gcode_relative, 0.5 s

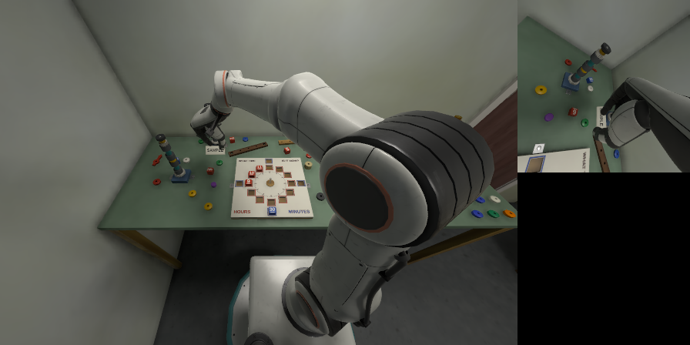R 557 333 945, 17 -10 -98, 44 90 -2, 19, tips 21 38 177, 22 95 178, 9 62 105, -14 57 93, -30 55 84. Base. Head 0 50. Camera 18 157 1409, 64 0 -77, 0 -100 0

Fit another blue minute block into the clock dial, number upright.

G91 G1 X32.9 Y98.4 Z55.6 A-3.7 B-7.2 C-16.2 S18.9
